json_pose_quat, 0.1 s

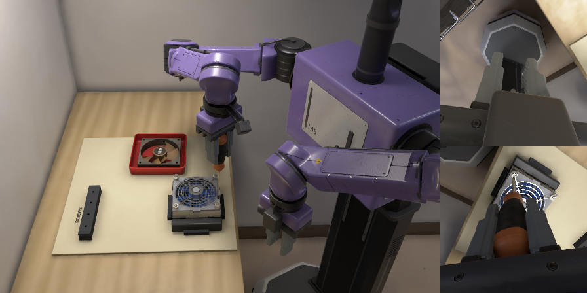R 379 -85 244, -1 1 -100, 97 24 0, 30. L 371 155 184, 0 0 -100, 24 -97 0, 26. Camera 793 625 948, -39 -66 -64, -87 49 2
{"right": {"position": [0.379, -0.085, 0.244], "rotation": [0.004, -0.615, -0.788, 0.000], "gripper": 0.030}, "left": {"position": [0.371, 0.155, 0.184], "rotation": [0.000, 0.993, 0.120, 0.001], "gripper": 0.026}}

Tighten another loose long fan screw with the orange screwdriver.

{"right": {"position": [0.379, -0.085, 0.232], "rotation": [0.004, -0.559, -0.829, 0.000], "gripper": 0.020}, "left": {"position": [0.371, 0.155, 0.183], "rotation": [0.000, 0.993, 0.121, 0.001]}}
